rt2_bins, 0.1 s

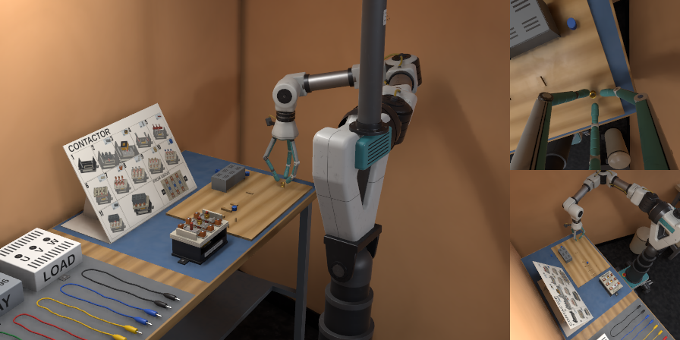R 469 -405 860, 0 -1 -100, -71 -70 1, 25, tips 0 -19 200, 16 9 199, -17 10 200. Base. Camera -694 1411 1886, 52 -74 -42, -81 -58 2

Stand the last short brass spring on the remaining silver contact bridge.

0 128 130 127 129 127 126 218 128 128 128 128 128 128 128 128 128 128 128 128
